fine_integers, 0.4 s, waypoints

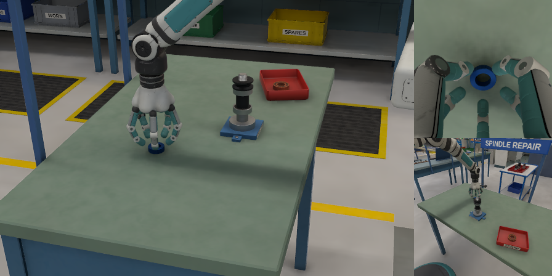R 740 55 36, 0 0 -100, -88 48 0, 53, tips 0 -35 147, 33 -11 147, 20 28 146, -20 28 146, -33 -11 146. Base. Camera 91 1225 724, 35 -81 -46, -92 -39 -2
73977,5491,3609,-16085,26968,-19,5345,0,-3498,14660,3294,-1097,14652,2032,2817,14647,-2027,2787,14629,-3333,-1098,14616,0,0,0

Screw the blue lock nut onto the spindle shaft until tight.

73977,5491,1609,-15971,27021,-43,4247,0,-2998,14660,2894,-897,14652,1732,2417,14647,-1522,2182,14631,-2629,-799,14617,-60,58,1
